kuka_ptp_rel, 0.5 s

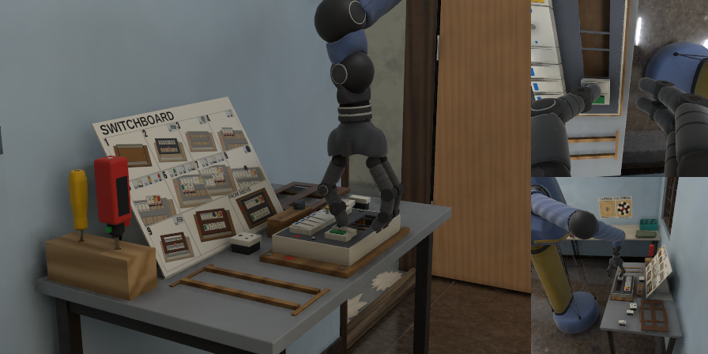R joints 83 41 -115 114 -66 -13 -14, 577 -204 85, -8 1 -100, -99 8 8, 53, tips 0 -38 176, 15 37 178, -15 37 178. Torso joints 815. Camera 136 995 467, 46 -86 -23, -88 -47 -2

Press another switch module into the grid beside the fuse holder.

PTP_REL {A1 -0.14, A2 0.05, A3 0.09, A4 -0.16, A5 0.01, A6 0.02, A7 -0.19}
GRIP(53.0)
SET_thumb({thumb_x 0.0, thumb_y -1.2, thumb_z -0.1})
